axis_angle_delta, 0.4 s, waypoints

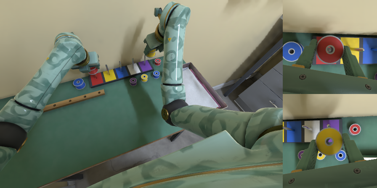R 582 -234 147, 49 10 -87, 20 -98 0, 48. L 625 50 95, 49 -9 -87, -18 -98 0, 49. Base. Head -20 57. Camera 146 -24 524, 51 -19 -84, -35 -94 0

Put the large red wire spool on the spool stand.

right position: 0.0 0.0 0.0; gripper: 3.8
left position: 0.0 0.0 -1.1; rotation: -0.72 -0.69 -0.07 0.1; gripper: 3.9
base: 0.0 0.0 0.0
head: -0.1 0.0
